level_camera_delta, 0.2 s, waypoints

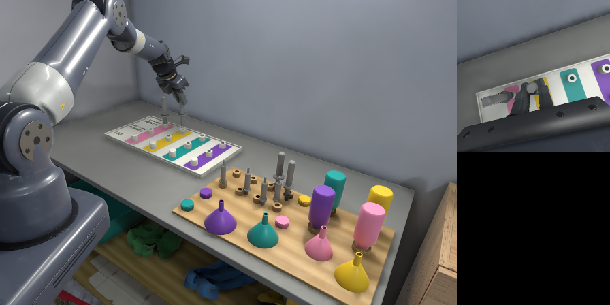R -165 412 1178, 29 87 41, 82 0 -58, 17. Base. Camera 1326, 2 47 88, 100 -4 0

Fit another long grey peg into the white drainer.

R500503499500500501483
